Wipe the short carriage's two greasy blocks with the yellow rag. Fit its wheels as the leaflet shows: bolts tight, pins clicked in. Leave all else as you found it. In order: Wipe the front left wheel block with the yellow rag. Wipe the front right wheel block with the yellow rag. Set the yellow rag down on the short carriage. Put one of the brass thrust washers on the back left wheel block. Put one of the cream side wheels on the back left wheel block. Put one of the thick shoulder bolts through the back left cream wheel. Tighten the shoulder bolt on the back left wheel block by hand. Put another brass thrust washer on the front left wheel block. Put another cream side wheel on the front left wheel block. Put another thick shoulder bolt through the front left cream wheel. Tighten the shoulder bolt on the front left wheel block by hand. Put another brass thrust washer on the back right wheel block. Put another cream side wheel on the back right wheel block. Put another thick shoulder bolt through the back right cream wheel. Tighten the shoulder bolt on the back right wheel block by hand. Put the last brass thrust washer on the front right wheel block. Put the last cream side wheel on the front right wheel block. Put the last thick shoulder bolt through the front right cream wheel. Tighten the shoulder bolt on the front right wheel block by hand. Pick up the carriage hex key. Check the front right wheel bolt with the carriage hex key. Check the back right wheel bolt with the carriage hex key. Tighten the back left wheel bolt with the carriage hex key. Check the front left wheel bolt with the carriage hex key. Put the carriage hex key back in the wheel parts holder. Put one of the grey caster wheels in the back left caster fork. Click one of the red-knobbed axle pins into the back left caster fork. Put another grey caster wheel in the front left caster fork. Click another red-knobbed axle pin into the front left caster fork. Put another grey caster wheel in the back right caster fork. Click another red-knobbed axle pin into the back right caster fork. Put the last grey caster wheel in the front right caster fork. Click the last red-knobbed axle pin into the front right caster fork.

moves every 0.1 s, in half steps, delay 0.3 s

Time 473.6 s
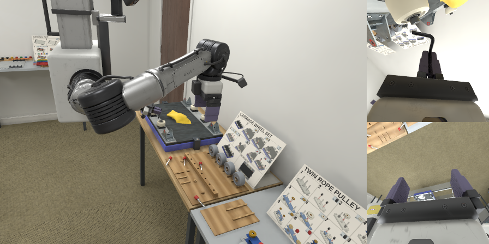C528 R525582431500600500524500403094e465558380 L478684639596527498515454588005e359637644

L531512404424498529500e581482537
L531516404427494534500e588488528
L531518404432490539500e592492521
L531522404438486542500
L532530402441482546500
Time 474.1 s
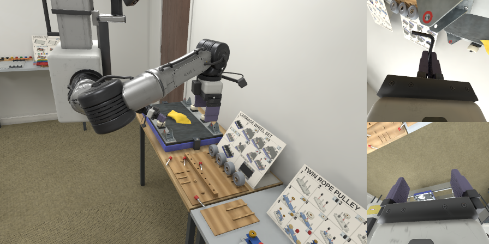C528 R525582431500600500524500403094e465558380 L487686613589537474516529594005e375633652

L533538398446478553500
L535544395449472560500
L536548393454466563500e613534457
L534550390464460567500
L534550392474454568500
